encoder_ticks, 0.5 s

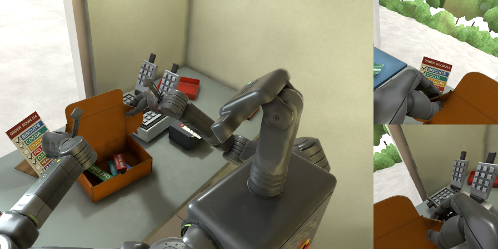R joints 51 18 -34 106 9 -85 98, 619 -93 192, 52 55 -65, 73 -69 0, 19, tips 15 28 124, 21 63 125, 4 62 125, -13 60 122, -28 65 110. L joints 82 46 -80 108 24 -65 139, 627 146 191, 59 -57 -57, -70 -71 0, 0, tips 16 -38 124, 22 -51 126, 4 -51 125, -12 -50 122, -27 -49 109. Torso joints 247. Base. Camera -142 413 870, 53 -57 -63, -68 -73 8
2629,2250,1666,3259,2146,1079,3165,19,15,28,124,21,63,125,4,62,125,-13,60,122,-28,65,110,2983,2569,1133,3278,2320,1309,3631,0,16,-38,124,22,-51,126,4,-51,125,-12,-50,122,-27,-49,109,247,0,0,2048

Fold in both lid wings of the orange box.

2639,2318,1736,3334,2252,1037,3115,42,15,18,124,21,75,125,4,75,125,-13,75,122,-27,79,109,2982,2569,1134,3278,2320,1309,3633,0,16,-53,119,21,-44,122,4,-47,123,-12,-47,121,-28,-49,109,247,0,0,2048
